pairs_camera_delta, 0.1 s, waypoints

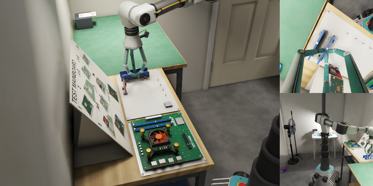R -21 -86 1201, 6 80 60, 21 58 -79, 2, tips 0 -12 199, 3 3 198, -5 3 198. Camera 681, -6 -80 -60

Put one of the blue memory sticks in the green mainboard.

position x=+0 y=-27 z=-29 grip=+14 thumb thumb_x=+0 thumb_y=+17 thumb_z=-6 index index_x=-21 index_y=-13 index_z=-12 middle middle_x=+21 middle_y=-12 middle_z=-11
